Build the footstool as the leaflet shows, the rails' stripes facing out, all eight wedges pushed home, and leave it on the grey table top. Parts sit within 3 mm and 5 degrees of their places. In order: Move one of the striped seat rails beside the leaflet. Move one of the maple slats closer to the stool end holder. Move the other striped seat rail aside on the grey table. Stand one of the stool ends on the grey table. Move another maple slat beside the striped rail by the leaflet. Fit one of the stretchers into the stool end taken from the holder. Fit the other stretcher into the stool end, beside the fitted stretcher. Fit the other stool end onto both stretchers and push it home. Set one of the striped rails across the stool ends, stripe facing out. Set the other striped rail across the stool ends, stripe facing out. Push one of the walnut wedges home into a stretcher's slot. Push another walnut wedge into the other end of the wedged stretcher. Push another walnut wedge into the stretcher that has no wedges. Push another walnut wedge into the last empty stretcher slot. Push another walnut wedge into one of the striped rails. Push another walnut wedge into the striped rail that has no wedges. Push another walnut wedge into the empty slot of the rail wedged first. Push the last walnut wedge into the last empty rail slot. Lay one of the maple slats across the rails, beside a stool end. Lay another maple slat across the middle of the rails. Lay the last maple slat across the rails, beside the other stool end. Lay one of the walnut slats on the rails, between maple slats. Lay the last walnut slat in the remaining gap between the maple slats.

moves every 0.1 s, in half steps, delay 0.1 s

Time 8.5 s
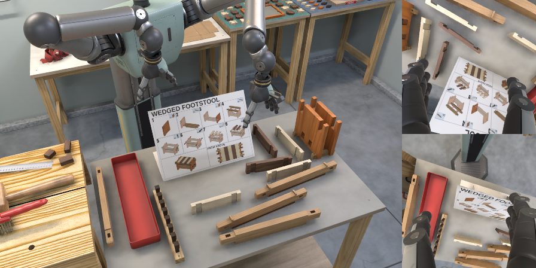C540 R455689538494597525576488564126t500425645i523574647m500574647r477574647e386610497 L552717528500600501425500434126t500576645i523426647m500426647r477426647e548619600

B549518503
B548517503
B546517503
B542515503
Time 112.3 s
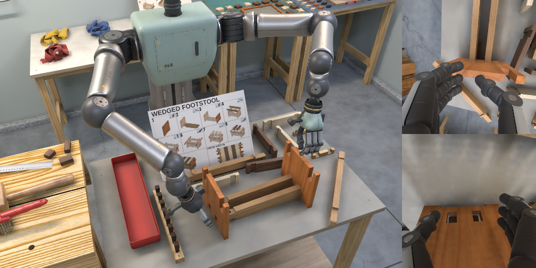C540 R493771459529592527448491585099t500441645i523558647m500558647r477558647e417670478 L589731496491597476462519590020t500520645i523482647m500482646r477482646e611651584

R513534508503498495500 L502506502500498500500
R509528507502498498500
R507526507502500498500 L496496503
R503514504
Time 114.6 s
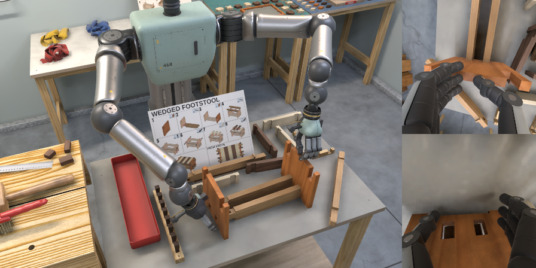C540 R495779460531590530447490585100t500440645i523558647m500558647r477558647e421676479 L588736496491597477460518590016t500516643i523482647m500482646r477482646e611654583

Lt500506503
Lt500506503
R504500497 Lt500507503
R507502493500498500500 Lt500507504
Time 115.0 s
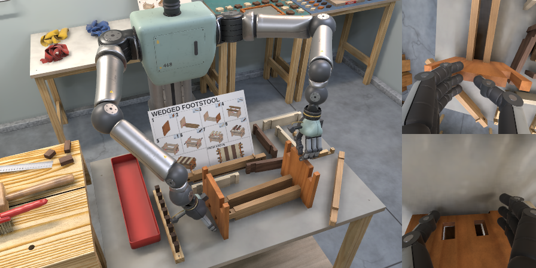C540 R495779460531590530447490585100t500440645i523558647m500558647r477558647e421676479 L588736496491597477460517590017t500517643i523482647m500482646r477482646e611654583

R507504493 Lt500508504
R508504499
R509504503 Lt500508504
R509504503 Lt500509504
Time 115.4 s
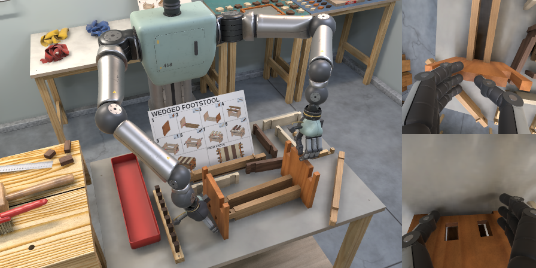C540 R497780459531590530447490584100t500440645i523558647m500558647r477558647e424677480 L588736496491597477460517590018t500518644i523482647m500482646r477482646e611653582

R509502503
R511500504 Lt500509505
R511498504
R511498504 Lt500510504
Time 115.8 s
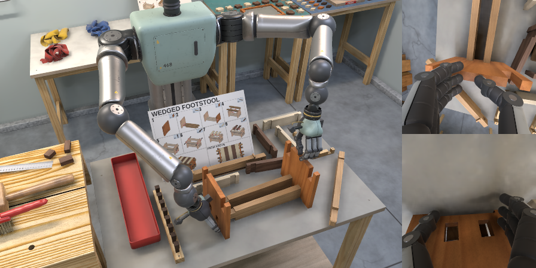C540 R499780460531590530447490584100t500440645i523558647m500558647r477558647e426677480 L588736496491597477460518590018t500518644i523482647m500482646r477482646e611653582

R513500506 Lt500510504
R515500508
R520498509 Lt500510504
R520498509r500499500 Lt500511504
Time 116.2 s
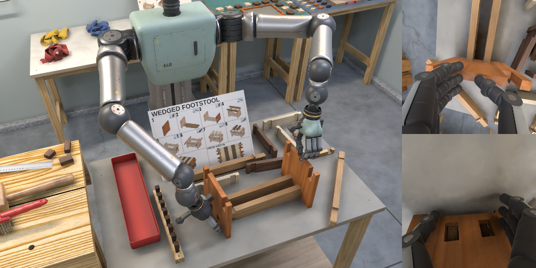C540 R501780461531590530447490584099t500441645i523558647m500558647r477559647e427678480 L588736496491597477460518590019t500518645i523482647m500482646r477482646e611653582

R515500506
R513500506
R513500506t500499499r500498500
R513500506 Lt500511503
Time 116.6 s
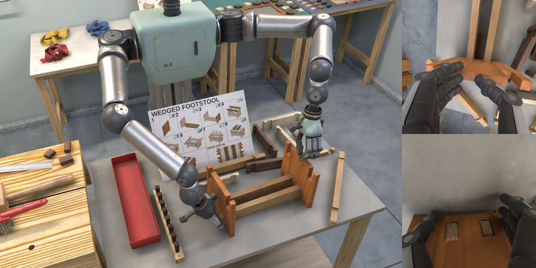C540 R504780462531590530447490584100t500440645i523558647m500558647r477559647e429678481 L588736496491597477460518590019t500519645i523482647m500482646r477482646e611653582

R513500508 Lt500512503
R513500508r500498500
R513500508
R513500506
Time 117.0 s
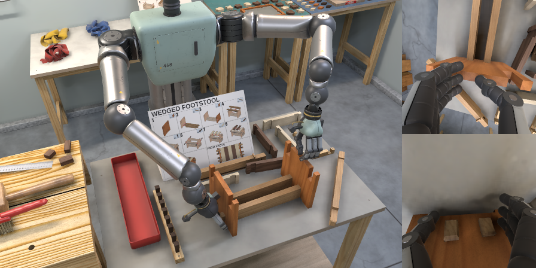C540 R506780463531590530447490584100t500440644i523558647m500558647r477558646e430678481 L588736496491597477460518590020t500519645i523482647m500482646r477482646e611653582

R513500506
R511500506t500500501
R513500508 Lt500511504
R513500508 Lt500510504
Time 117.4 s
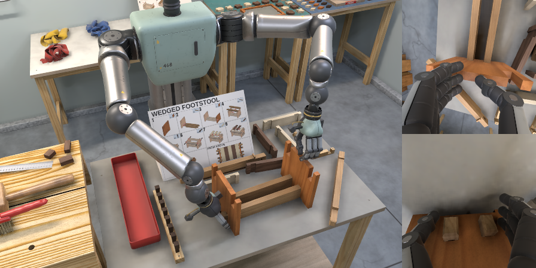C540 R508780464531590530447490584100t500440645i523558647m500558647r477558646e432678481 L588736496491597477460518590020t500519644i523482647m500482646r477482646e611653582

R513500506
R511500504t500501500
R509500505
R509500505
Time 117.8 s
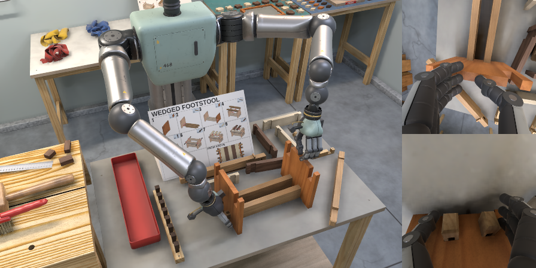C540 R510780464531590530447490584100t500440645i523558647m500558647r477558646e434679482 L588736496491597477460518590019t500519645i523482647m500482646r477482646e611653582

R507500505
hold
Lt500510503
Rr500500501
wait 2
R505500505
R507500505
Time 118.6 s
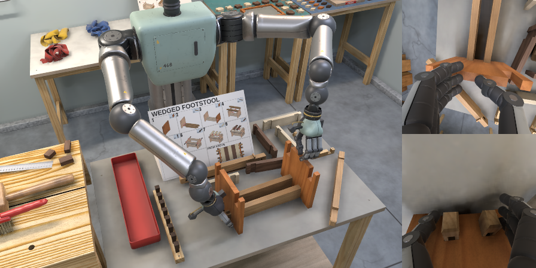C540 R511780465531590530447490584099t500441645i523558647m500558647r477558647e434679482 L588736496491597477460518590019t500519644i523482647m500482646r477482646e611653582

hold
R507500507r500499500
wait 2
R498500500 L498510502
R489496496t500499500 L496498503500500500500t500509504
R480486491500500500500 L496490503t500509504
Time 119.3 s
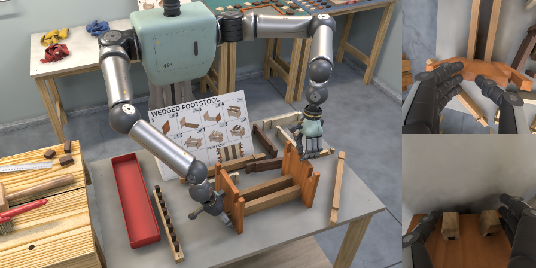C540 R511780464531590530447490584099t500441645i523558647m500558647r477558647e434679482 L588736496491597477460517590020t500520645i523482647m500482646r477482646e611653582

R474474492 L495482505
R470456493e474466490 L493468505t500504501
R475444494 L494458503t500496499
R483462497 L496470503t500493497
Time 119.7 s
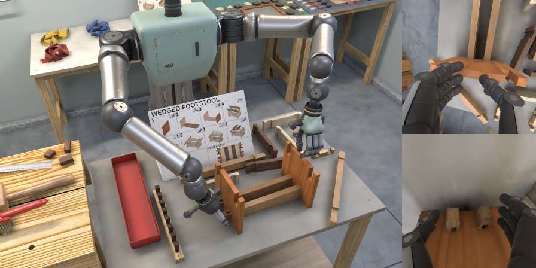C540 R506773462531590530447491584100t500440645i523558647m500558647r477558647e429674480 L588731496491597477460518590027t500527648i523482647m500482646r477482646e611652583

R494488501 Le497490492
hold
hold
hold
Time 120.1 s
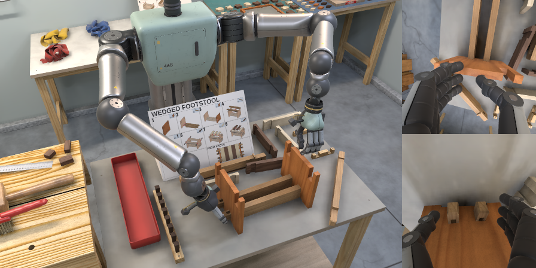C540 R505770462531590530447490584100t500440645i523558647m500558647r477558647e426671479 L588729496491597477460517590021t500521645i523482647m500482646r477482646e611650583

hold
R494500503
L496498503
hold
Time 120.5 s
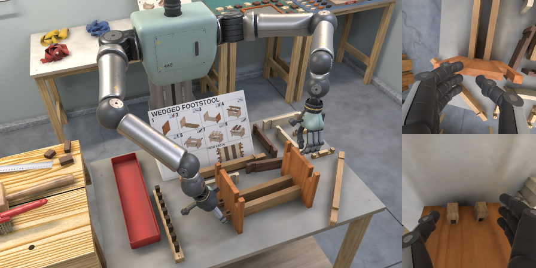C540 R505770462531590530447490584100t500440645i523558647m500558647r477558647e426671479 L588729496491597477460518590021t500520645i523482647m500482646r477482646e611650583

hold
L525514502504488501500t500503500i500496500m500496500r500496500
L555530501508474501500t500507500i500493500m500492500r500493500
L579544498514460502500t500510500i500490500m500490500r500490500
L592552496518446501500t500509500i500491500m500491500r500491500
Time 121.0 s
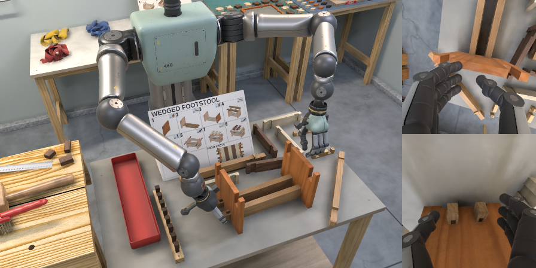C540 R505770462531590530447490584100t500440645i523558647m500558647r477558647e426671479 L594732496493598480452514586026t500523645i523479647m500479646r477479646e611651582

L599558497518436499500
L597562497518434497500e480518436
L589566498515440496500
L573566499513452494500
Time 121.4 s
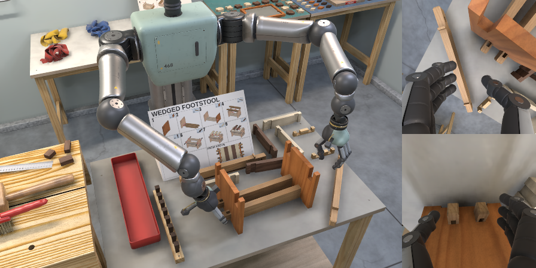C540 R505770462531590530447490584100t500440645i523558647m500558647r477558647e426671479 L615745495498600492419503558043t500531645i523470647m500471647r477470647e608655572

L543564501509470494500
L518556501503484495500
L502532502499494496500
hold
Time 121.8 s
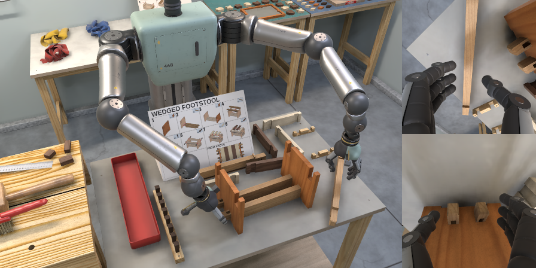C540 R505770462531590530447490584100t500440645i523558647m500558647r477558647e426671479 L627759494502600499407502536044t500531645i523470647m500470647r477470647e603662562

L496496501500500498500
hold
L496498501
hold
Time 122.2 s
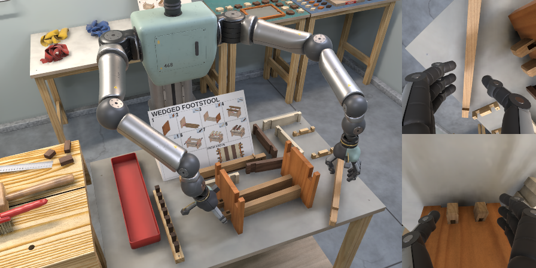C540 R505770462531590530447490584100t500440645i523558647m500558647r477558647e426671479 L627760495503600499406504535044t500531645i523470647m500470647r477470647e603663561

hold
L499520508t500496500i500504500m500503500r500503500
L502542512t500495500i500505500m500505500r500505500
L502554510500500502500t500495500i500505500
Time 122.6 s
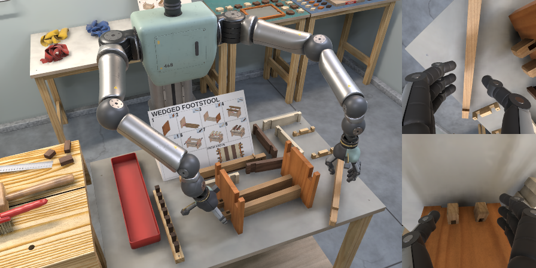C540 R505770462531590530447490584100t500440645i523558647m500558647r477558647e426671479 L627764495503600499406504535041t500530645i523472647m500471647r477471647e603665561

L499550504t500497499i500501500m500501500r500501500
L497546505t500490497i500505499m500505499r500505499
L496534503t500498500i500501500m500501500r500501500
L496522503t500494498i500504499m500503499r500503499
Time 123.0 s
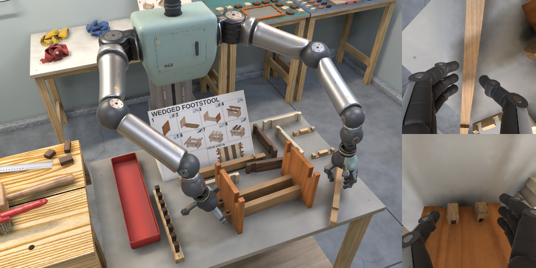C540 R505770462531590530447490584100t500440645i523558647m500558647r477558647e426671479 L628775496502600499406502535030t500523644i523476646m500476646r477476646e601671559

L496512503t500501501i500501500m500500501r500500501
L497508505t500498501i500504500m500504500r500504500
Lt500498502m500507501r500507501
L498500502t500497501i500504501m500505500r500505500
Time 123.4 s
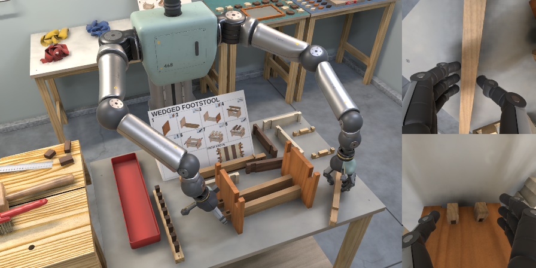C540 R505770462531590530447490584100t500440645i523558647m500558647r477558647e426671479 L628778496503600499406503535026t500522644i523479646m500478646r477478646e600673559

Lt500496500i500504500m500505500r500505500
Lt500495500i500505500m500505500r500505500
Lt500495498i500502499m500503499r500503499
Lt500485494i500507497m500508497r500508497
Lt500476489i500512496m500512495r500512495
Lt500478489i500511496
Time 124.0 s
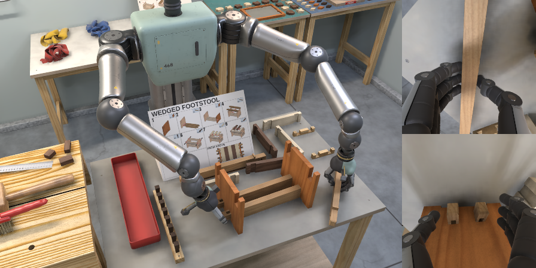C540 R505770462531590530447490584100t500440645i523558647m500558647r477558647e426671479 L628778496503600499406503535017t500518645i523483646m500483647r477483647e600673559

Lt500478490i500512497m500512496r500512496
Lt500479490i500511496
hold
Lt500480491
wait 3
L496494501
hold
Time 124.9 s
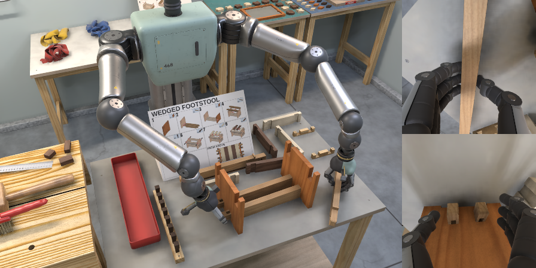C540 R505770462531590530447490584100t500440645i523558647m500558647r477558647e426671479 L628778496503600499406503535016t500517644i523483646m500483647r477483647e600673559

hold
hold
R470498493 L496466501e500480498
R443498483 L493438495498504500500e506464501
R424496478 L484416474498514502500e494462485
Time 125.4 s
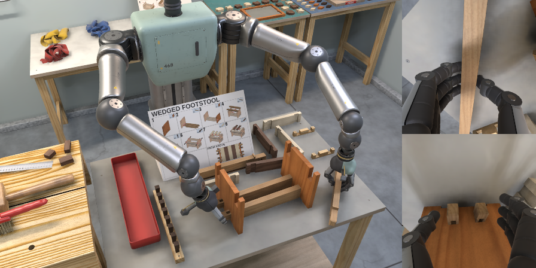C540 R503770461531590530447490584100t500440645i523558647m500558647r477558647e424671479 L628776496503600499406503535016t500517644i523483646m500483647r477483647e601671559

R419498476 L472410452499522504500t500481492r500511496e477462459
R428500477 L464408437497530505500e468458448
R442498481 L459408434496536503500
R470496491 L452412437494540503500
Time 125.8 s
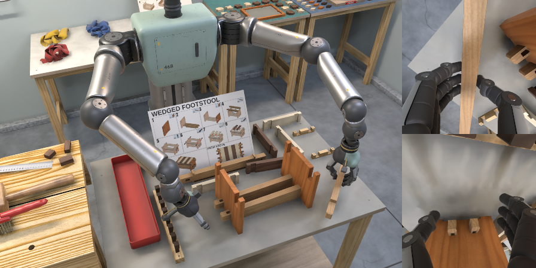C540 R486770455531590530447490584100t500440645i523558647m500558647r477558647e411668478 L622756484499600496415501552017t500517645i523483646m500483647r477483647e597659552

L445418444494542503500i500510497m500511496
L437416447492542501500e471452468
L425418449490542500500e474444478
L415426459489540498500e479450485
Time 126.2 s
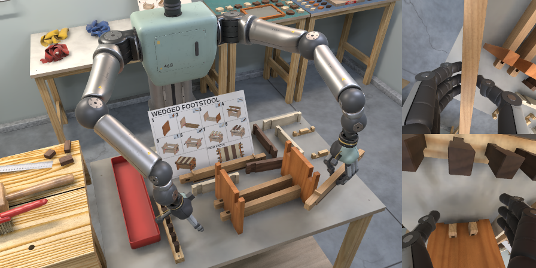C540 R484770455531590530447490584100t500440645i523558647m500558647r477558647e411668478 L612740472496600493432503573017t500517645i523483646m500483647r477483647e593652548

L406434468491536495500
L398444480491532493500
L393454489491526491500
L388466497493516493500
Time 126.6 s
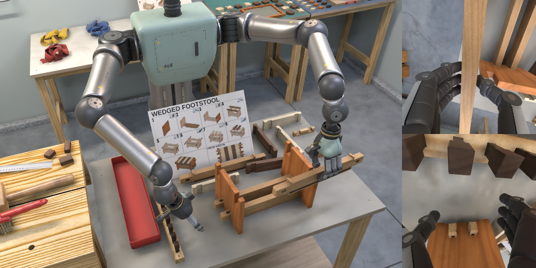C540 R484770455531590530447490584100t500440645i523558647m500558647r477558647e411668478 L592726465497599486455511589017t500517645i523483647m500483647r477483647e591642548

L387476506495506495500e484480488
L392488509497502494500t500482492e475470484
L407500511497500496500e475480480
L433516511e483502480
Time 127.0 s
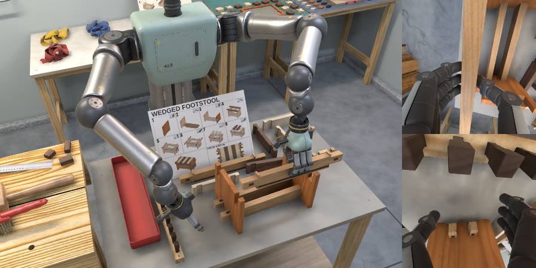C540 R484770455531590530447490584100t500440645i523558647m500558647r477558647e411668478 L568722465501598482463517591017t500517645i523483647m500483647r477483647e589636547

L459526509e489514481
L481518505500500500500
L494504503
L499498504
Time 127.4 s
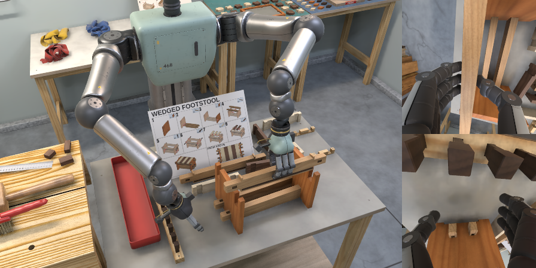C540 R484770455531590530447490584100t500440645i523558647m500558647r477558647e411668478 L558726466502598482462517591017t500518645i523483647m500483647r477483646e587637544

hold
hold
hold
L500498502
